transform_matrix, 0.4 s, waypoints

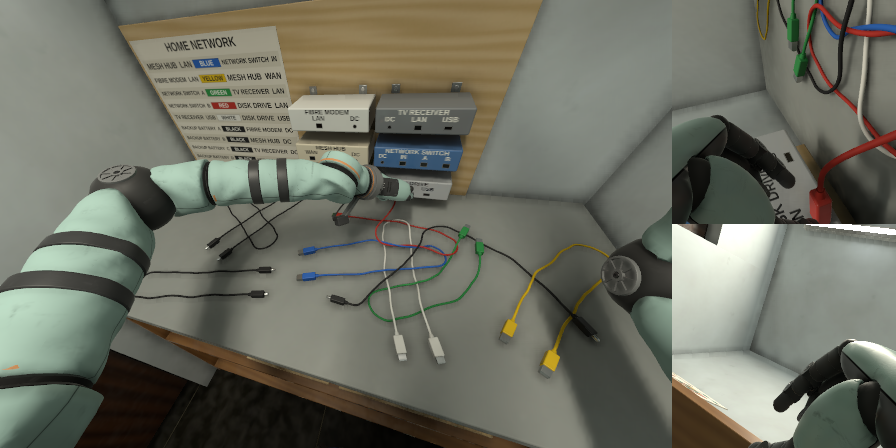R 506 -84 603, 74 63 21, -44 22 87, 16, tips 12 19 105, 13 59 105, 6 36 62. L 683 35 84, 78 0 -63, -2 100 -3, 16, tips 13 -19 104, 13 -59 105, 5 -36 61. Base. Head 17 27. Camera 247 27 415, 66 26 -70, 27 -96 -9
right matrix: -0.503 -0.442 0.743 0.506 0.740 0.224 0.634 -0.084 -0.447 0.869 0.215 0.603; gripper: 0.016; thumb: 0.012 0.019 0.105; index: 0.013 0.059 0.105; middle: 0.006 0.036 0.062
left matrix: -0.629 -0.017 0.777 0.683 -0.031 1.000 -0.003 0.035 -0.776 -0.026 -0.630 0.084; gripper: 0.016; thumb: 0.013 -0.019 0.104; index: 0.013 -0.059 0.105; middle: 0.005 -0.036 0.061
base: 0.000 0.000 0.000
head: 0.291 0.476

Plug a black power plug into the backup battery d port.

right matrix: -0.502 -0.444 0.742 0.506 0.740 0.222 0.634 -0.084 -0.446 0.868 0.217 0.603; gripper: 0.017; thumb: 0.013 0.019 0.105
left matrix: -0.634 -0.021 0.773 0.650 -0.031 1.000 0.001 0.035 -0.773 -0.023 -0.634 0.114; gripper: 0.017; middle: 0.005 -0.037 0.062
base: 0.000 0.000 -0.001
